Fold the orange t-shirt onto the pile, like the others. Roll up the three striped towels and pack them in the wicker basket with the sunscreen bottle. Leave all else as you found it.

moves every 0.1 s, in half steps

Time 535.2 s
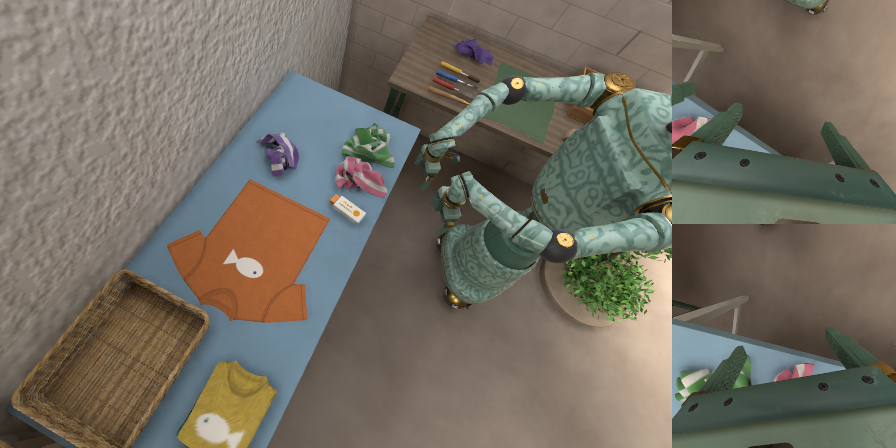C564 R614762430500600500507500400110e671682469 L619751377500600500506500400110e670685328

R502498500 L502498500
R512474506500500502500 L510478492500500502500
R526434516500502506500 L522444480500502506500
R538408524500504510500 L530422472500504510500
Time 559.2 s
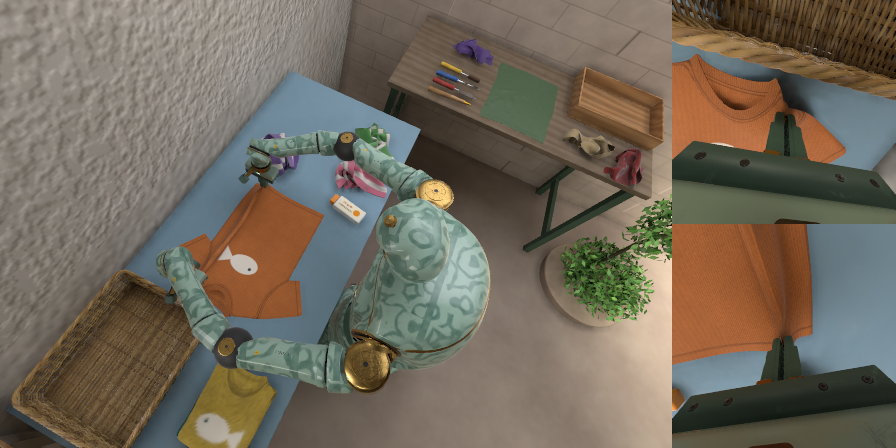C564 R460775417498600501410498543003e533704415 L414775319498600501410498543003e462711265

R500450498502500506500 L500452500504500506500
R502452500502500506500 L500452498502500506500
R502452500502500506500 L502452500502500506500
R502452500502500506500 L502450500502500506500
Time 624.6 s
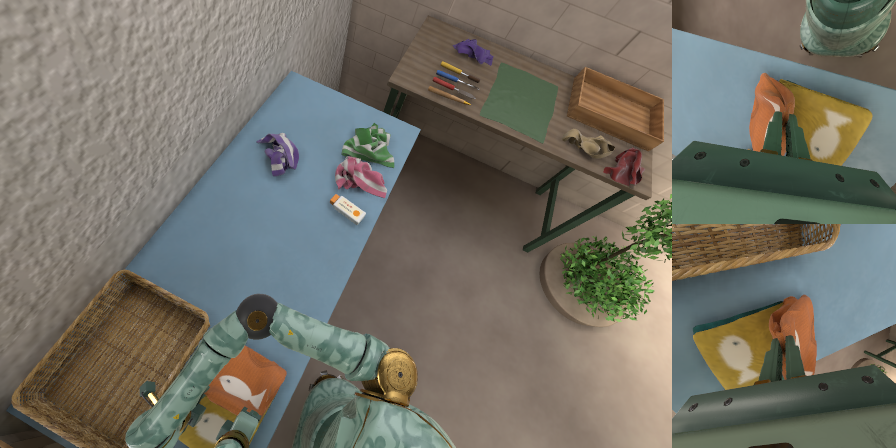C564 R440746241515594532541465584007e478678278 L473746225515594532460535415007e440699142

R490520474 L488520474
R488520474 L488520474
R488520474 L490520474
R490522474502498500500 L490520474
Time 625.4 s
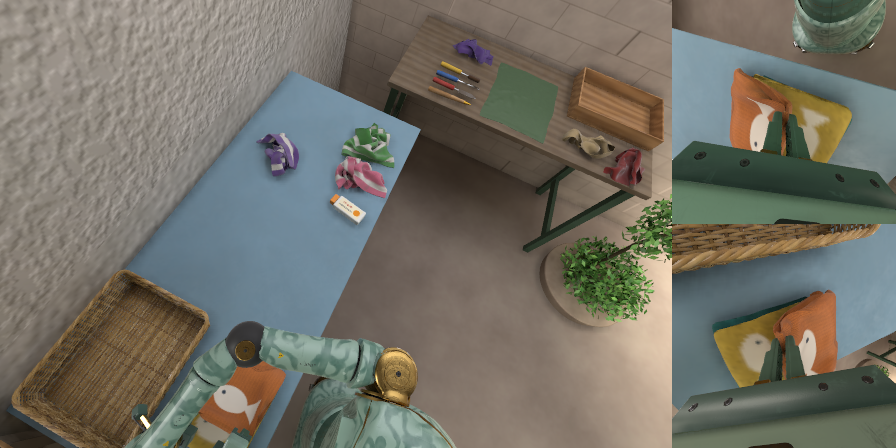C564 R435756230516593532540464584007e473685265 L467756214515593532460535416008e441707128

R490524476 L490524476
R490524476 L490524476
R490524476 L490524476
R488524476 L488524476
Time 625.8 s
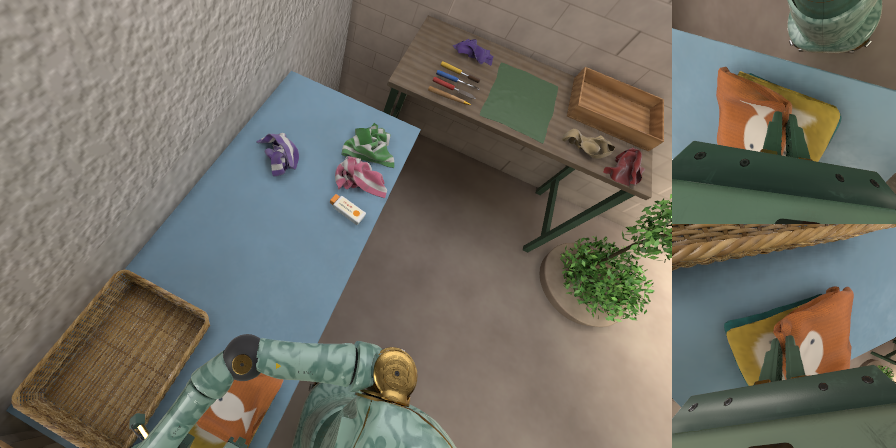C564 R432762224515594532540465584007e472690259 L465762209515593532460536416008e442711121

R488524476 L488524478498500502500
R490524476 L490526478
R490524478498500502500 L490524476
R488524476 L490524476
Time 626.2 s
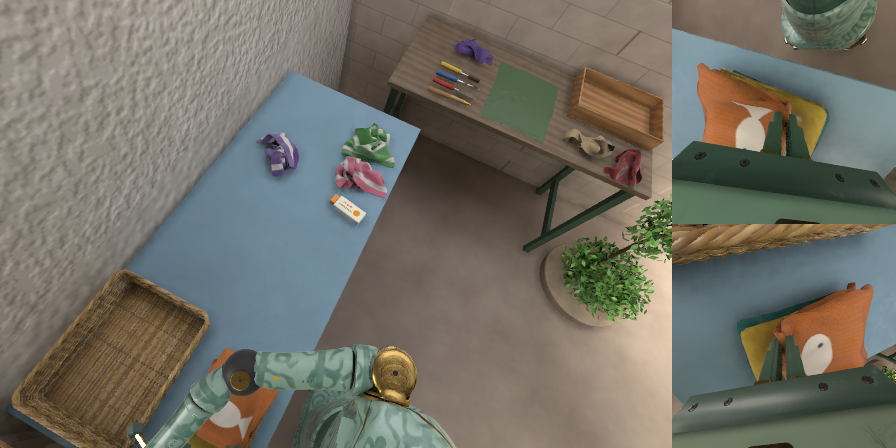C564 R430767219515594531541466585007e472695252 L462767204515594531460534415008e444714116

R488524476 L488524476
R490524476 L490524476
R492520480 L492520480498500500500
R492514482498500502500 L492514484
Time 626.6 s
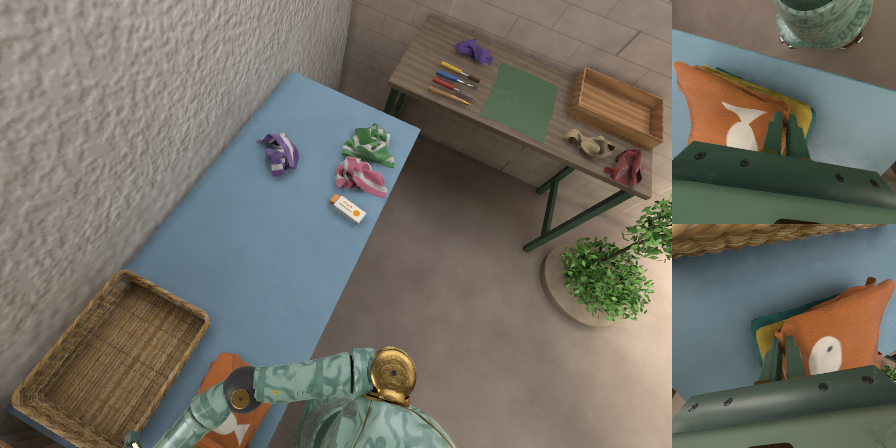C564 R428772214515594531541466585007e472700243 L460772199515594530459534415008e446717111

R492512484 L492512484
R492512484 L494512484498500502500
R492516482 L492512482
R492518482496498502500 L492514484
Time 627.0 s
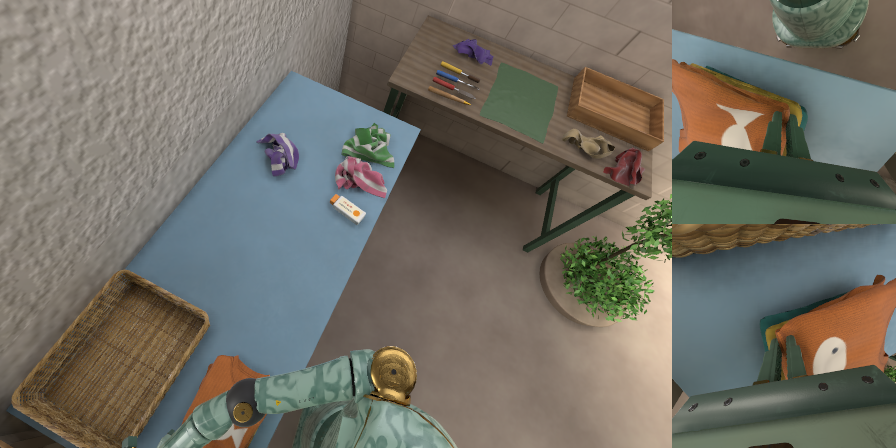C564 R426774212515594531541466584009e474703237 L459774196514594530459533415008e448717108

L494512488
hold
hold
hold
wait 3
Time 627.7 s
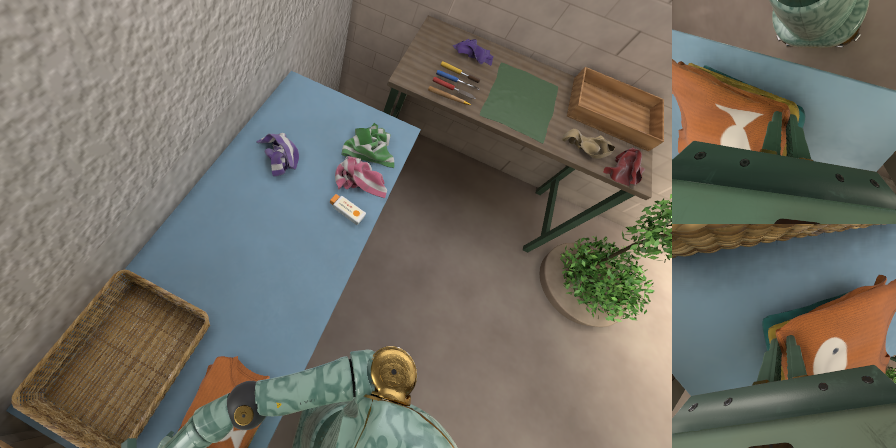C564 R426774211514594531541466585009e474703236 L458775195514594531459534415008e448718106

R498510492 L496504496
R498504492 L496500494
R498502492496500500500 L496498494
R498498494496500500503 L498496496496500500503
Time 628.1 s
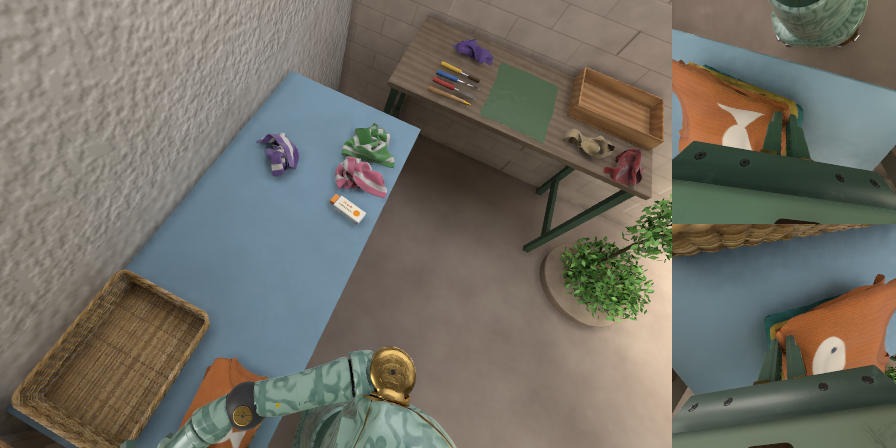C564 R426773210514594531541466585011e474703235 L458774194514594530459533415008e448717106

R498496496 L500496496
R498496498496500502510 L500496496498500500514
R500496498 L498496496
R500492498496500502508 L498492496500500502522
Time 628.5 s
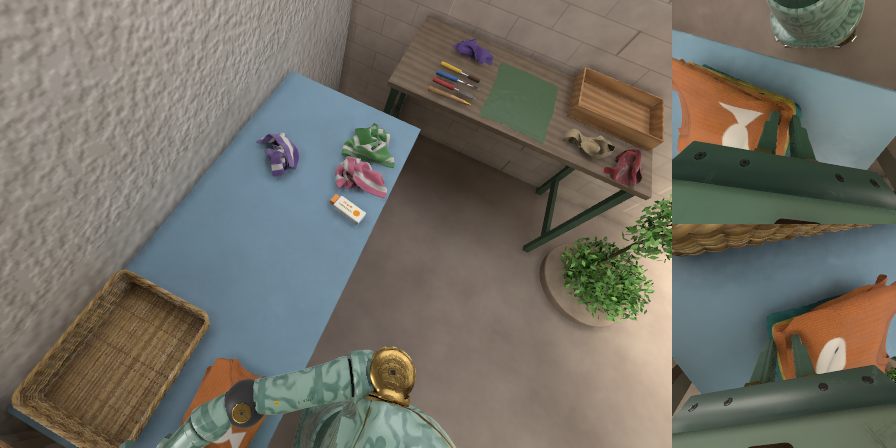C564 R425773209513595529541468586022e473702237 L458773194514595529459533415016e448716106

R498478498490500504500 L498478496496500502500
R496464498486500506508 L498464494490500504508
R496458498484500508500 L500458494488500504500
R500458500484498506500 L498458494490500504500
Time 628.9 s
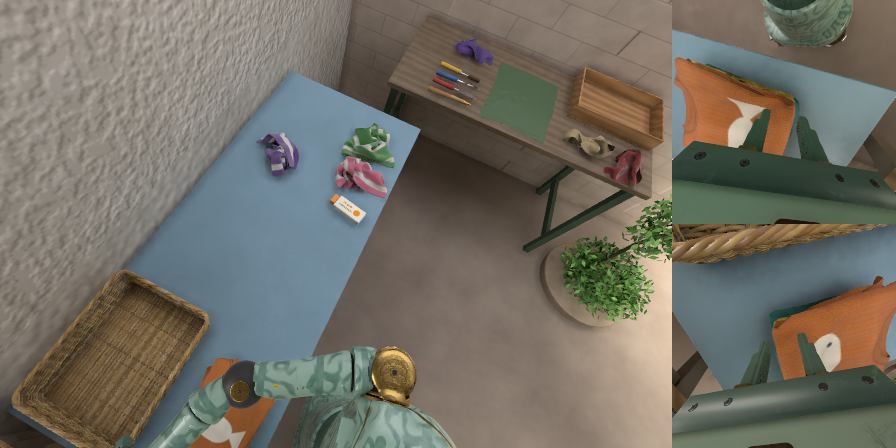C564 R424765209508598519542480588038e472697246 L457765192511597523458526413038e446710108

R510460518488488502500 L496462498492500504500
R518468536492474500503 L498466502494498504503
R524470546494468500500 L498468504494498502500
R524468546496468498500 L496468504494498502500
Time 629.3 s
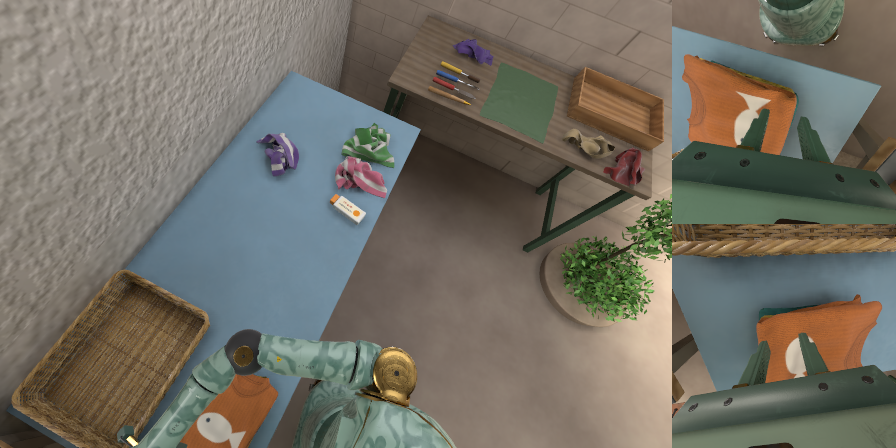C564 R428757217504599514524486596041e473690261 L456758193509598519459521411041e443703110

R524468544496470498500 L496468504494498502500
R524470544496470498504 L496470502494498502504
R524470544496468496500e520484560 L496470502492498502500
R524470544496468496500e522484558 L496468504494498502500
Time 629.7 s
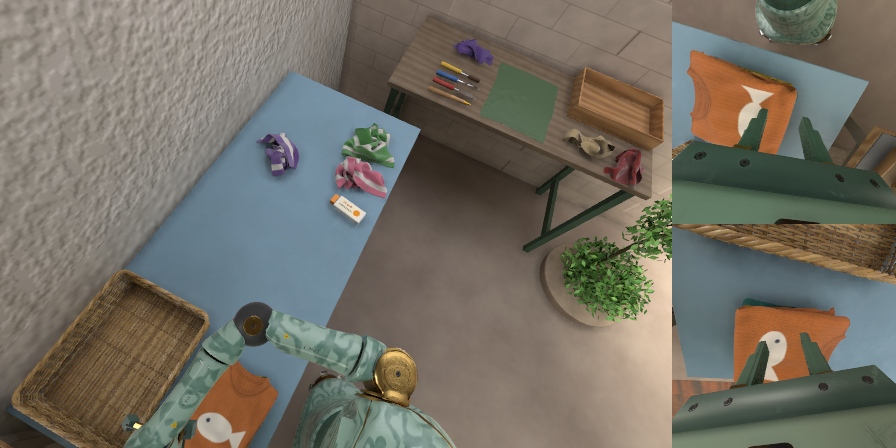C564 R433750227502599511500489599045e476685275 L455751193507599514460516410045e442696114

R524470544496470498500 L496468504494498504500
R524468544494470498503 L496468502494498504503
R524468544494468498500 L496468504494498502500
R524470544496468498500 L496468504494498502500
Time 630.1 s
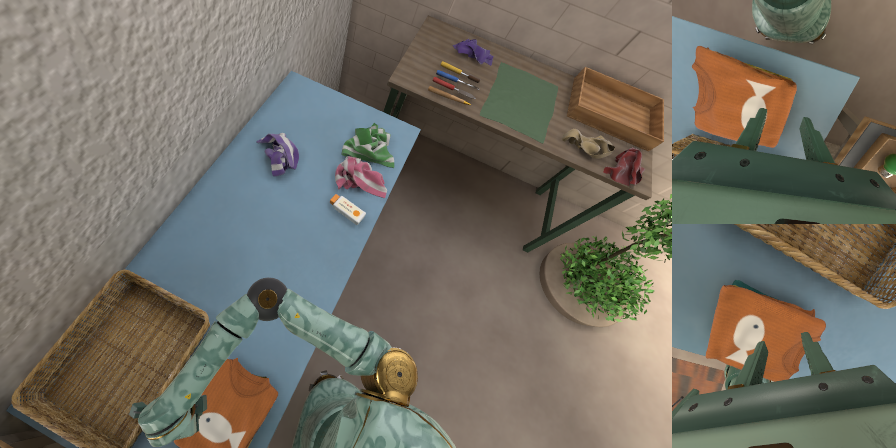C564 R438744236500600507476493597048e482680288 L454744194505599510461511408048e441689117

R524470544496470498500 L496468504494496502500
R524468542496470498504 L498468502494498502504e500476516
R524468544496470498500 L498470502494498502500
R524470544496468498500 L496470504494498504500
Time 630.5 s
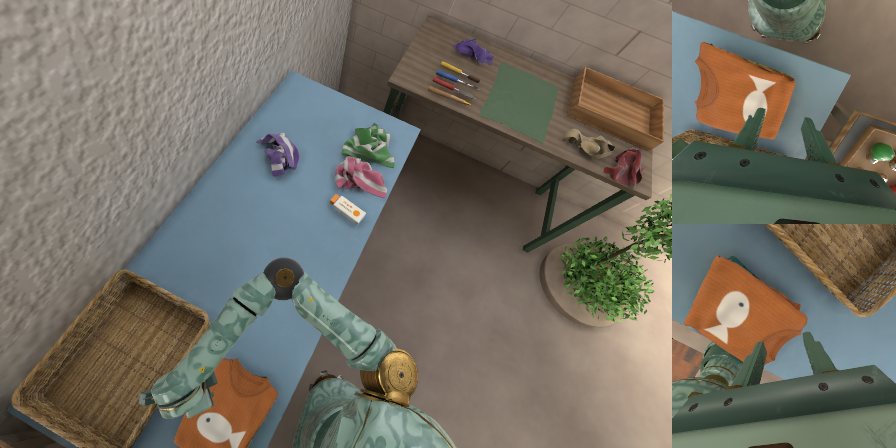C564 R443737246499600504454496588052e490676298 L453737195502600505463506407052e441683120

R524470542496468498500 L496468504494498504500
R524468544496470498503 L496466504494498502503
R524468544494470498500 L496468502494498502500
R522470540496472498500 L496472502494498502500
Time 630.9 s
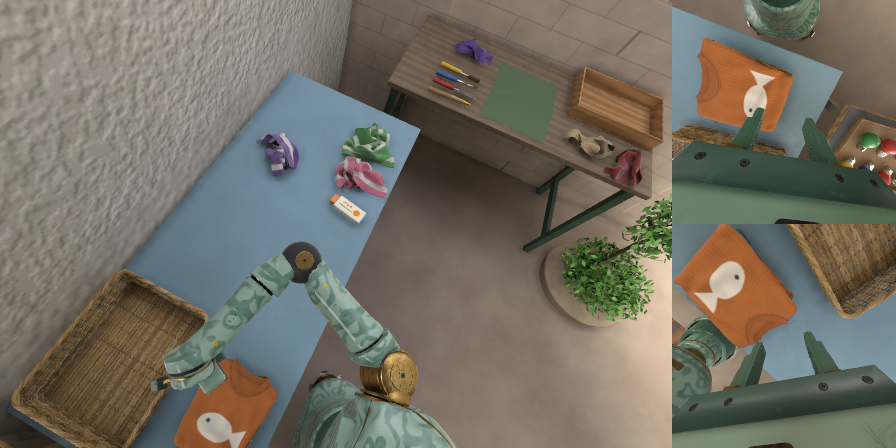C564 R447731255499600501436499577055e499672306 L452731196501600502464502407055e442676124

R516482524498482498500 L498482502
hold
hold
hold
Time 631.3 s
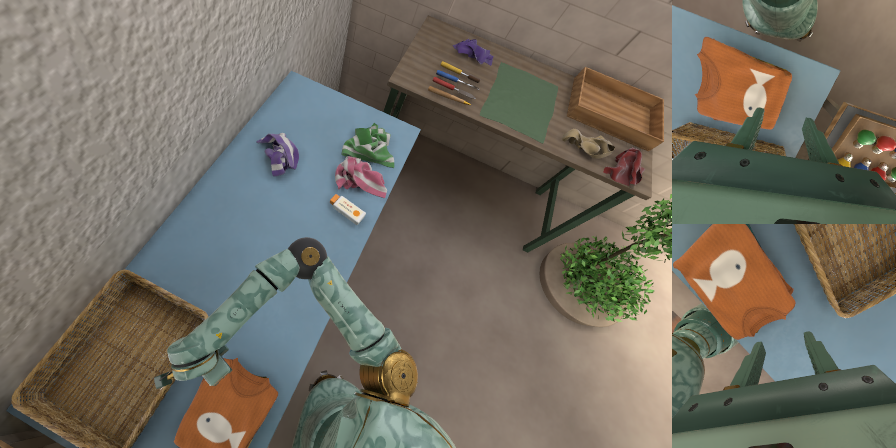C564 R449728258500600500430500571055e502671308 L451728196500600500465500406055e442674125

hold
hold
R500500500
R500500502 L502500500
hold
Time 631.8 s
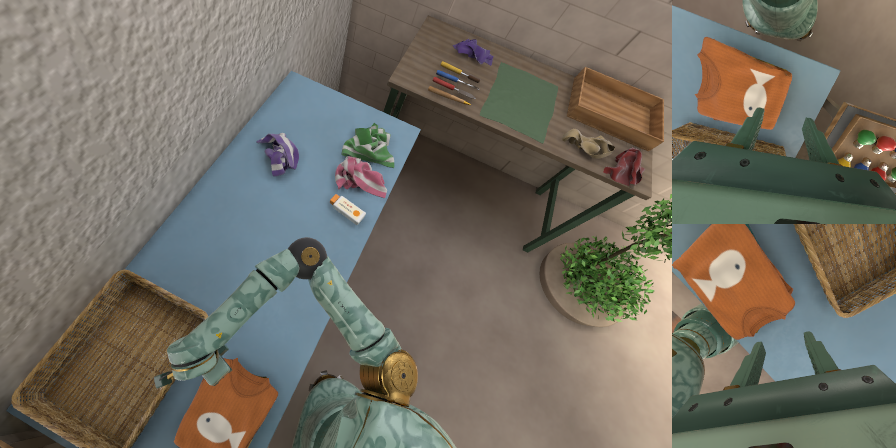C564 R449729258500600500430500571055e502671308 L451728196500600500465500406055e442674125

hold
L500500500
hold
hold
B500497500
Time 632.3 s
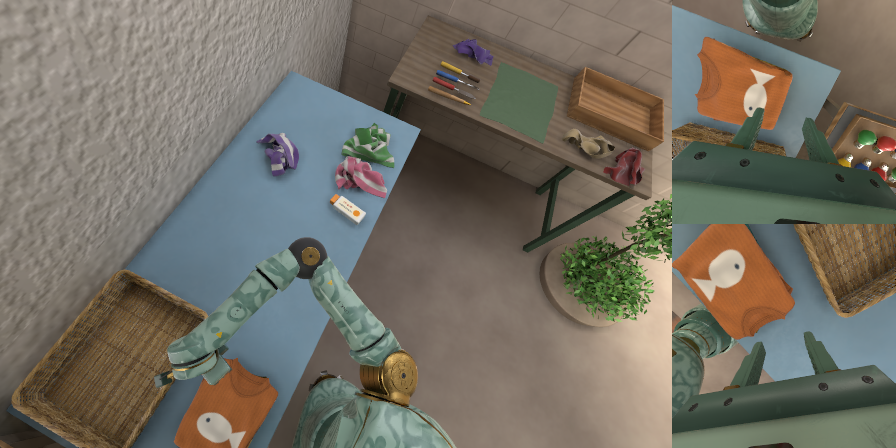C564 R449729259500600500430500571055e502671308 L451729196500600500465500406055e442674125

B499493499
B499490499
B498487499
B498483498
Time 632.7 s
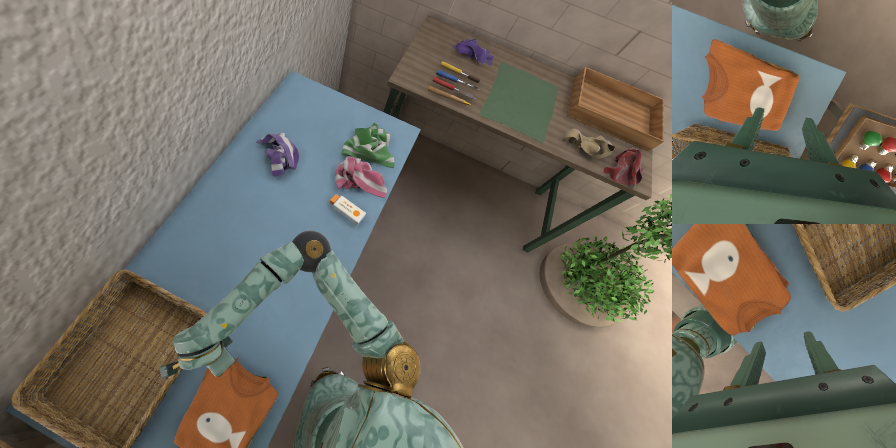C564 R451729264500600500430500572055e504671313 L453729201500600500464500407055e444674129

B498480498
B497476498
B497473497
B496470497
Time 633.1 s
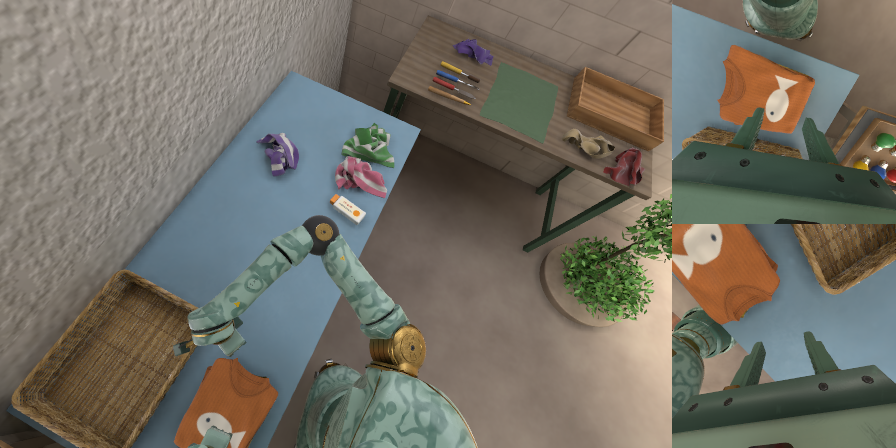C564 R456729275500600500431500572055e509671323 L458729212500600500464500407055e447674139

B496467497
B496464497
B495461496
B495459496
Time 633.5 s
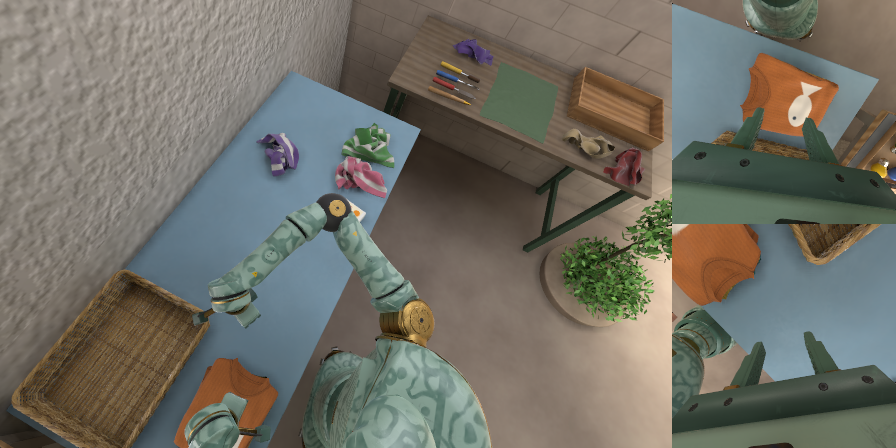C564 R464729291500600500432500573055e517671338 L464729229500600500463500407055e453674155

B495457496
B494454495
B494451495
B494450495
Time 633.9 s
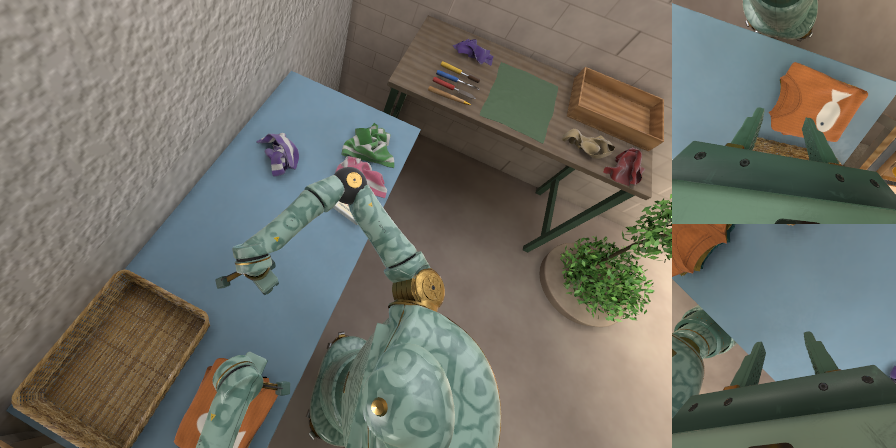C564 R473729312500600500433500574055e527671357 L473729249500600500461500408055e460674176

B494448495
B493446495
B493445495
B493443494
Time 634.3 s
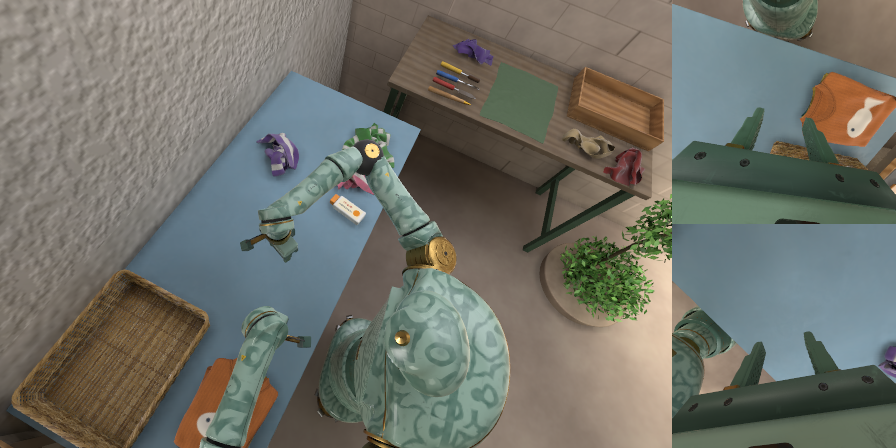C564 R485728336500600500434500575055e539671380 L484728273500600500460500408055e470674199

B493442494
B493442495
B493441494
B493440494
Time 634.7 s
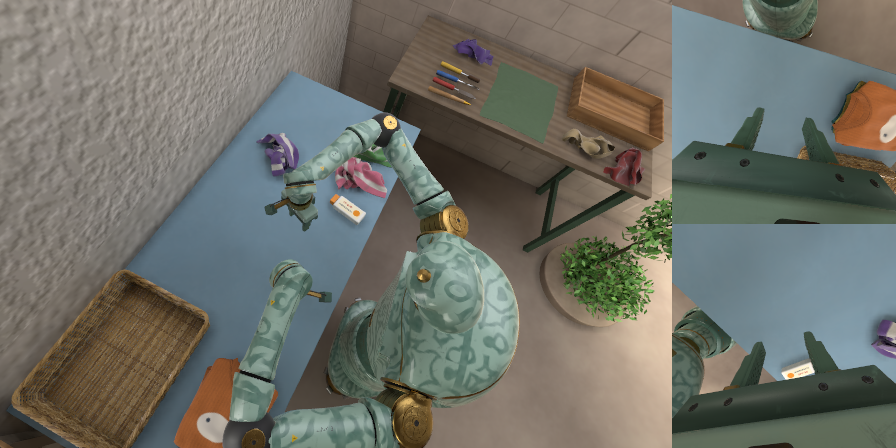C564 R498729361500600500435500576055e552671404 L495729299500600500458500409055e480674225

B492439494
B492440494
B493439494
B493440494
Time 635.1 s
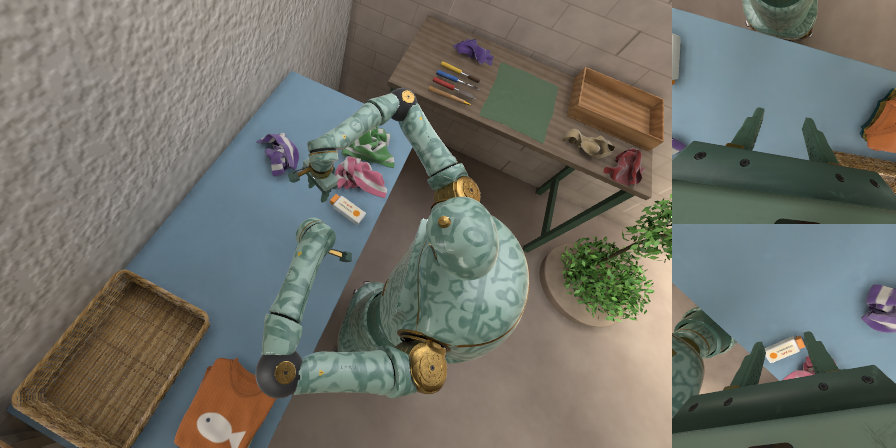C564 R512728387500600500437500577055e567671429 L508729325500600500456500410055e491674252

B493440494
B493441494
B493442495
B493443495
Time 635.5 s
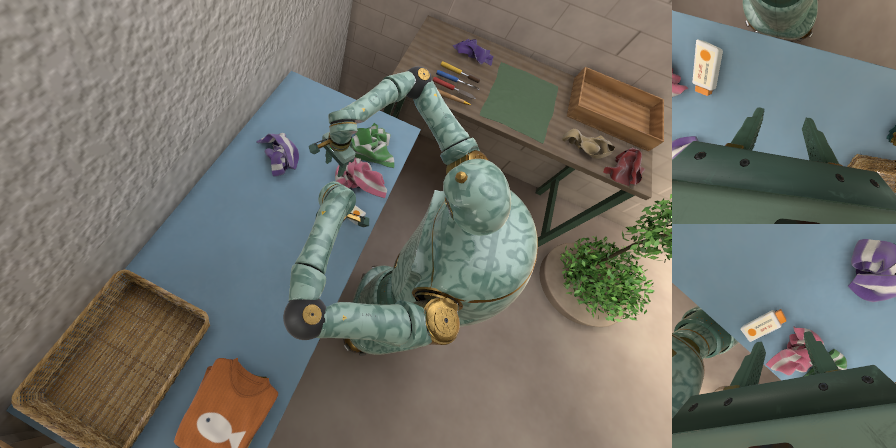C564 R525729412500600500438500578055e581671453 L521729350500600500455500411055e503674277

B493444494
B493446494
B493447495
B494449495
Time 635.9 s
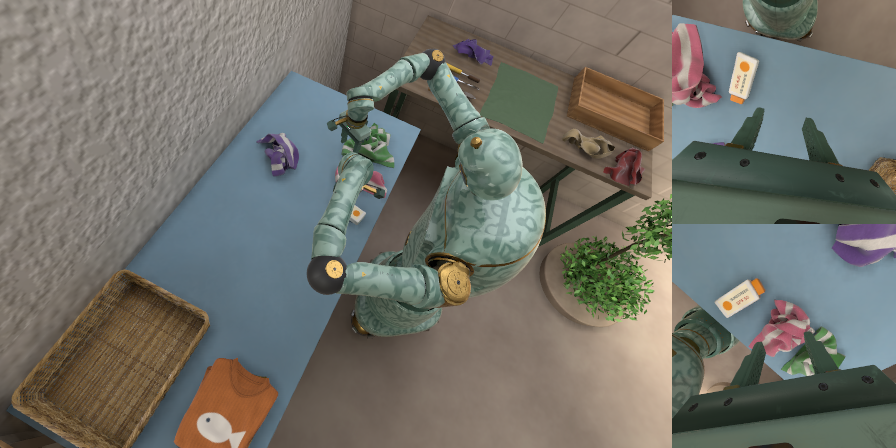C564 R539729435500600500439500580055e596671476 L533729373500600500453500412055e514674301

B494451495
B494453496
B495456496
B495459496
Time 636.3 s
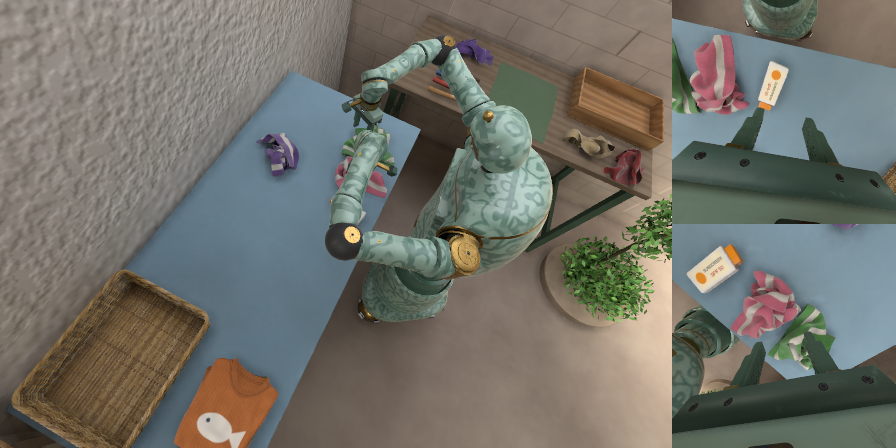C564 R550729454500600500440500580055e608671494 L544728392500600500452500412055e524674321

B495460496
B496463496
B496466497
B496469497
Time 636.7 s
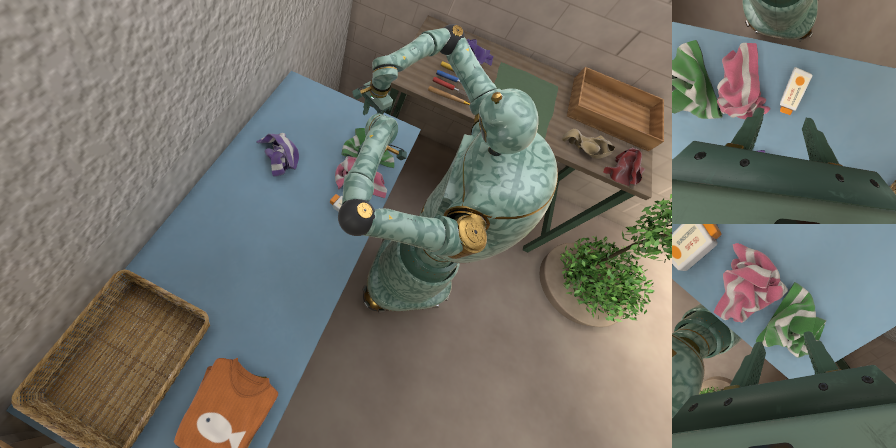C564 R558729468500600500441500581055e618671509 L551729406500600500451500413055e532674336

B497473497
B497476498
B497479498
B498482498
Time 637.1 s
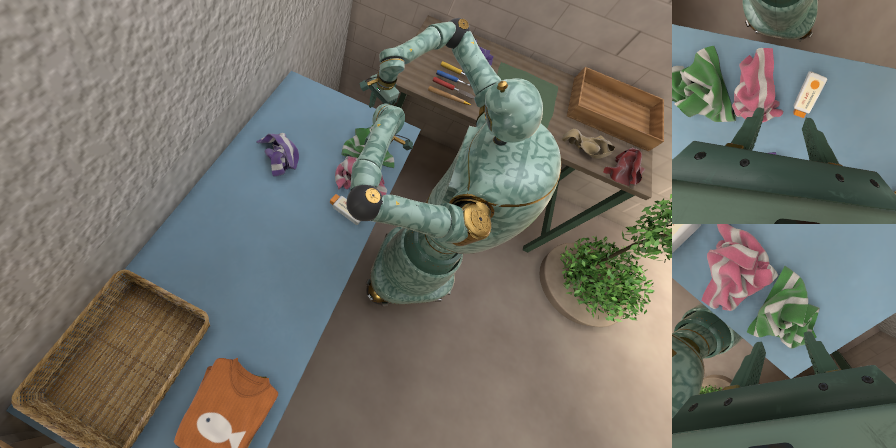C564 R565729479500600500442500581055e625671519 L558729417500600500451500413055e537674347

B498485499
B499489499
B499492499
hold
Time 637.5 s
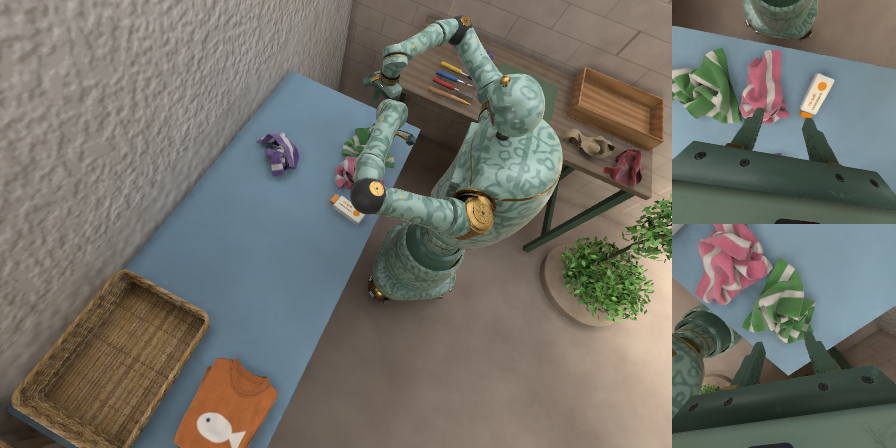C564 R568729483500600500442500582055e628671524 L560729421500600500450500413055e540674352

hold
hold
hold
hold
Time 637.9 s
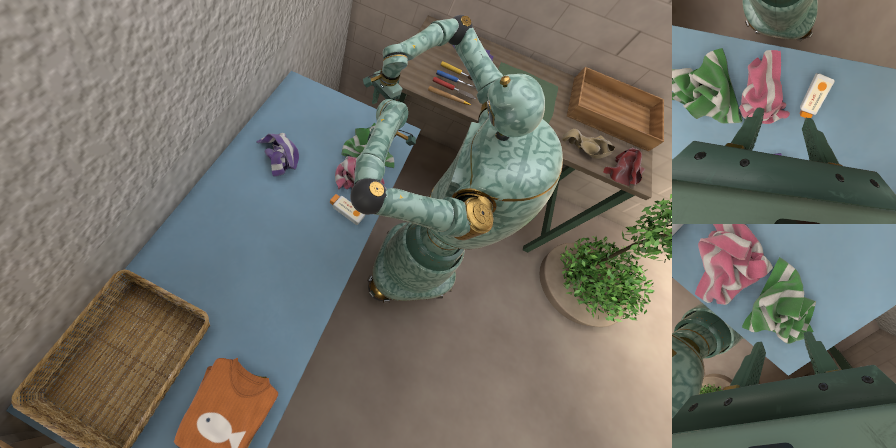C564 R568729483500600500442500582055e628671524 L560729421500600500450500413055e540674352

hold
R502500496498500500500
R502500490494500502500
R502500482488500502500
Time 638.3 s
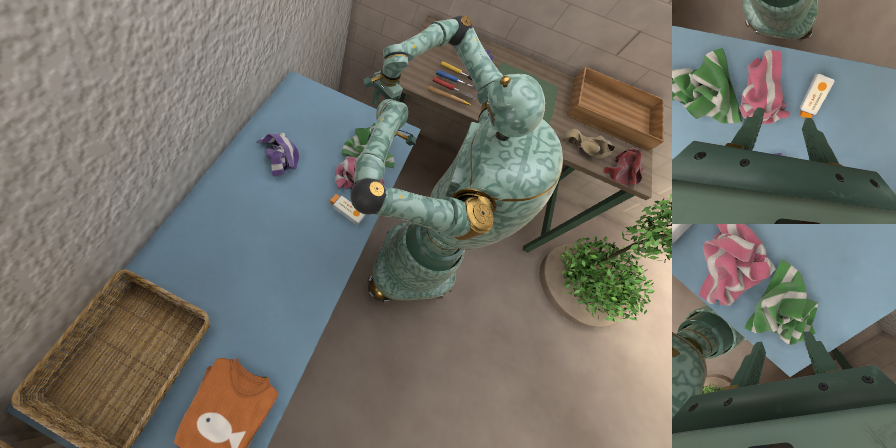C564 R568729481500600497442502581055e628672524 L560729421500600500450500413055e540674352

R502500472482500502500e508508508
R502500460476502506500e510508508
R502496450468504506500e514514512
R504490442462504506500e516520514
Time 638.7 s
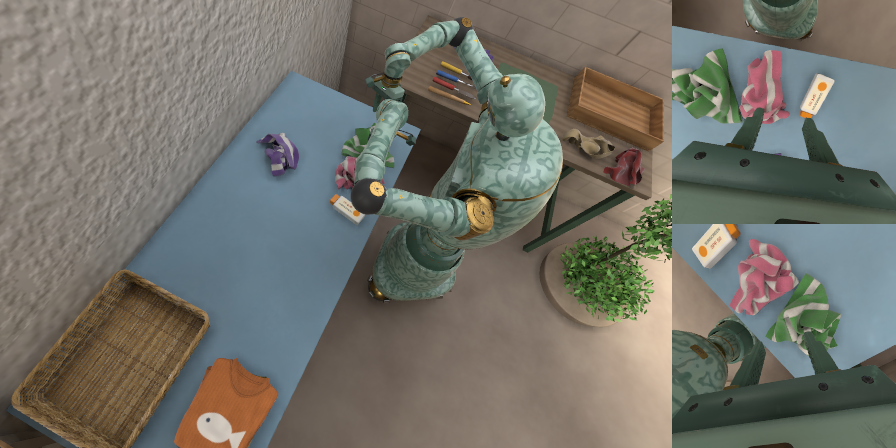C564 R568728472496597476443517580055e630674526 L560729421500600500450500413055e540674352

R504482434454508508500e520524516
R504470428448512508500e524528518
R502456426442516508500e528534520
R500440428436520506500e532532520
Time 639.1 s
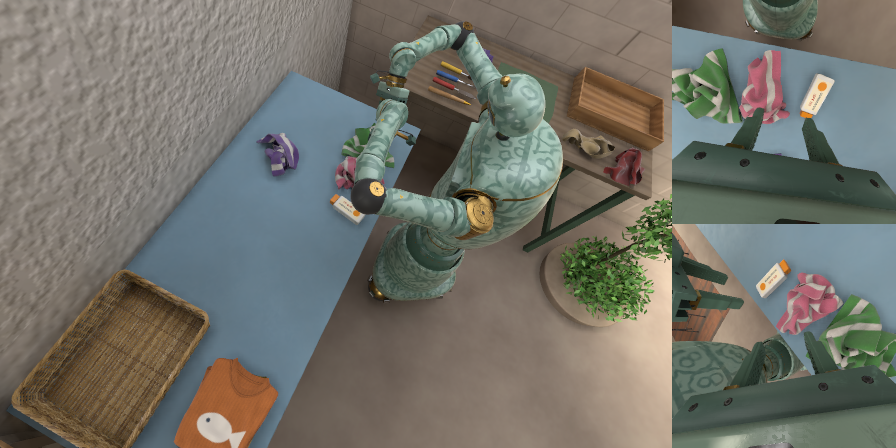C564 R569721456487580441449546573055e635680530 L560729421500600500450500413055e540674352

R496424434430526504500e536534520
R492408446426532502500e542532520
R488396464422536498500e544534518
R482386486420542494500e548538518
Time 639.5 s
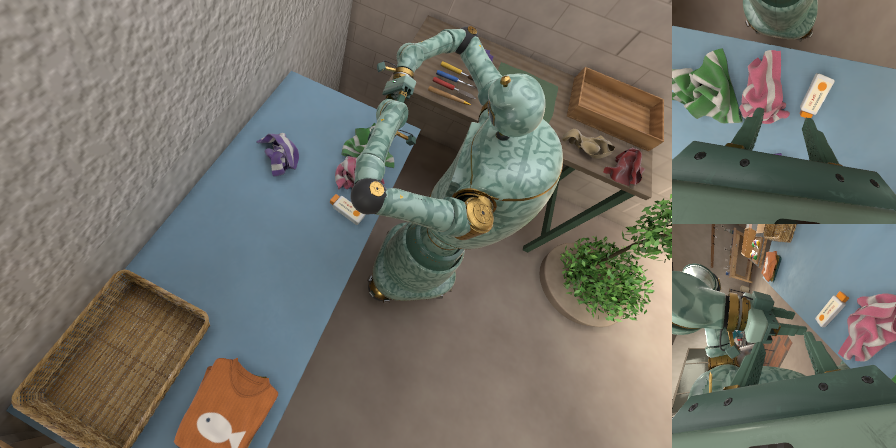C564 R566700446468538413465580548055e643686534 L560728421500600500450500413055e540674352

R476386512420546488500e550536516
R470390538418548484500e550530512
R466404556420550480500e548526510
R460426564426550476500e534522506
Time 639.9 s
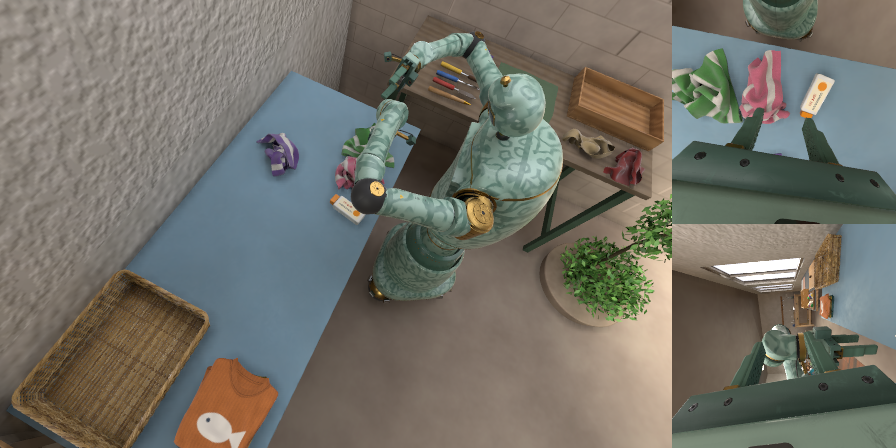C564 R559678455438494421488599502055e653692536 L560729421500600500450500413055e540674352

R450452560434548472500
R442482548446544468500
R440512534458542464500e474500496
R444540522468540458500e464500494
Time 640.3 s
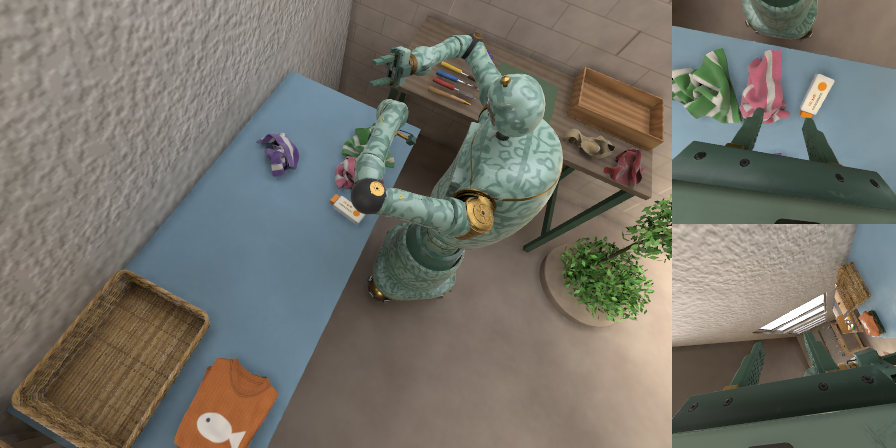C564 R547676465414489450508593465055e652693536 L560728421500600500450500413055e540674352

R454568516478538452500e460496492
R468586512488534448500e458490488
R484600506496532444500e460490490
R502604502504528442500e460488488
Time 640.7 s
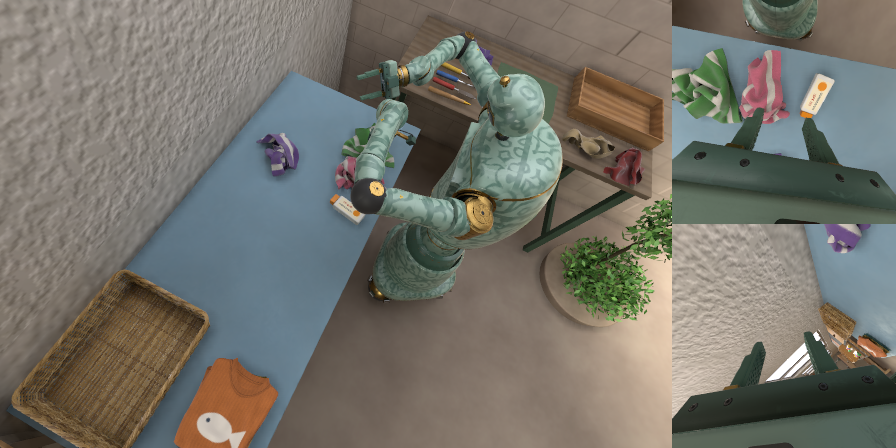C564 R541696467406522473533582453055e644692534 L560729421500600500450500413055e540674352

R518606502510522442500e466482488
R532602500514518444500e468480488
R544594500520512446500e468486488
R552584502522508450500e470490488
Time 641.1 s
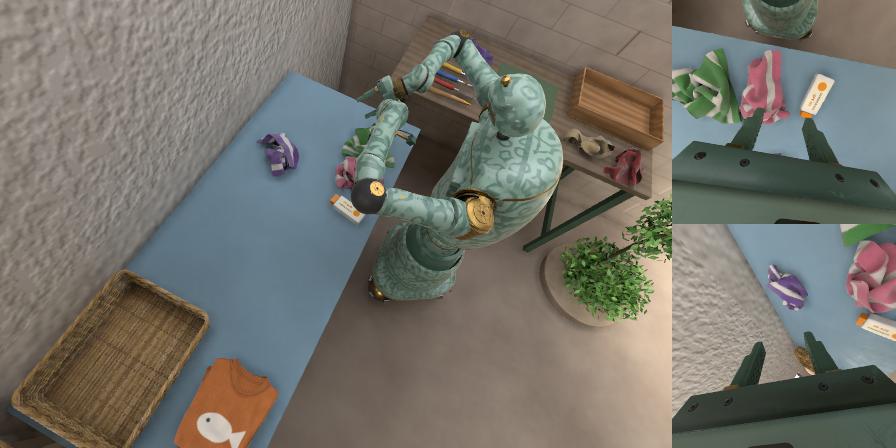C564 R548718468421561488559568457055e637689532 L560729421500600500450500413055e540674352

R556572504524506454500e472486488
R558560504524502456500e474486488
R556548504522498460500e476484486
R550536506522498466500e478486488
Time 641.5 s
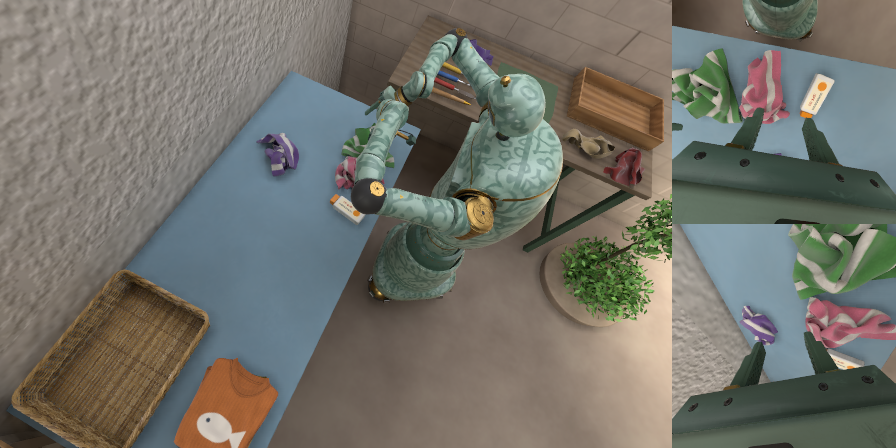C564 R560731469444583501578554467055e632687529 L560728421500600500450500413055e540674352

R544528508520496472500e482492490
R538520506516496478500e486494492
R530514504512496482500e488492492
R522508504510498486500e490494494
